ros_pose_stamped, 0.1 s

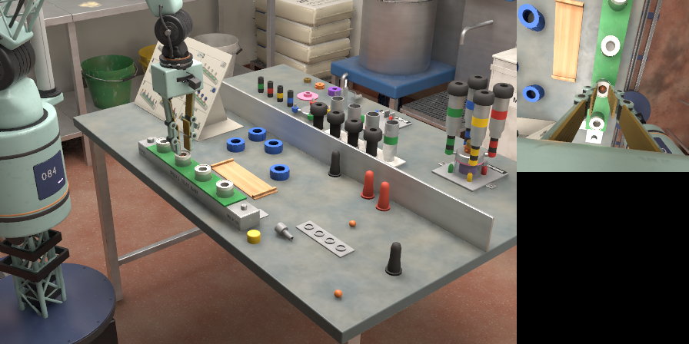R 535 114 114, 1 0 -100, -47 -88 0, 28. Base. Camera 1433 -1360 939, -36 80 -47, 91 41 0
pose: {position: {x: 0.5347, y: 0.1145, z: 0.1145}, orientation: {x: 0.970, y: -0.244, z: 0.003, w: 0.000}}
gripper: {position: 0.0278}
base: {forward: 0.0000, left: 0.0000, turn_left: 0.000}

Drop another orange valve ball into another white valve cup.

pose: {position: {x: 0.5659, y: 0.1108, z: 0.1285}, orientation: {x: 0.968, y: -0.252, z: 0.003, w: 0.000}}
gripper: {position: 0.0319}
base: {forward: 0.0000, left: 0.0001, turn_left: 0.000}
